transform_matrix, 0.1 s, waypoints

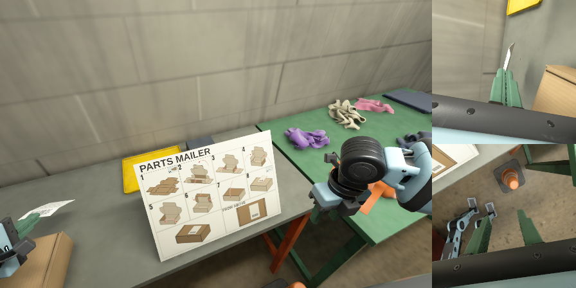R 337 -338 161, -1 -1 -100, -1 -100 1, 43. L 454 396 170, 91 -1 -42, -42 -1 -91, 0. Base. Head -10 40. Camera 121 -14 635, 75 -13 -64, -17 -98 0
right matrix: 1.000 -0.012 -0.005 0.337 -0.012 -1.000 -0.008 -0.338 -0.005 0.008 -1.000 0.161; gripper: 0.043
left matrix: -0.006 -0.424 0.906 0.454 -1.000 -0.007 -0.010 0.396 0.011 -0.906 -0.424 0.170; gripper: 0.000
base: 0.000 0.000 0.000
head: -0.175 0.698

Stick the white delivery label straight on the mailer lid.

right matrix: 1.000 -0.002 -0.004 0.337 -0.002 -1.000 -0.004 -0.339 -0.004 0.004 -1.000 0.161
left matrix: -0.005 -0.424 0.905 0.454 -1.000 -0.007 -0.009 0.395 0.010 -0.905 -0.424 0.171
base: -0.040 0.009 0.112
head: -0.172 0.698
